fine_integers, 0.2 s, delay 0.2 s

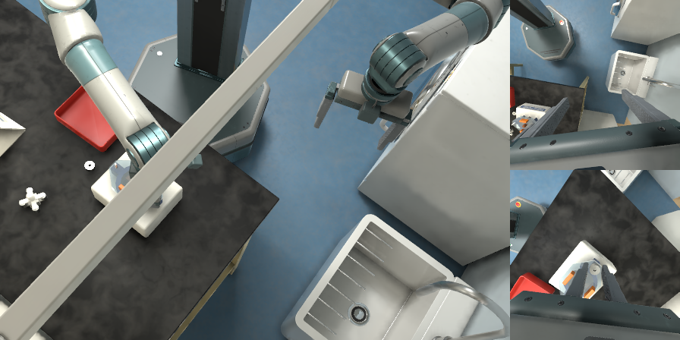R 707 132 131, 0 0 -100, 97 23 0, 33. L 503 488 335, 1 0 -100, 0 100 0, 128. Camera 1070 331 1282, -40 0 -92, -30 94 13
70726,13206,13081,19521,24576,-33,3279,50337,48834,33528,-4,31365,-14,12800

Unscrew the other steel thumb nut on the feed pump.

70667,13184,13126,29162,11662,14,3279,50333,48864,33524,-1,31363,-21,12800
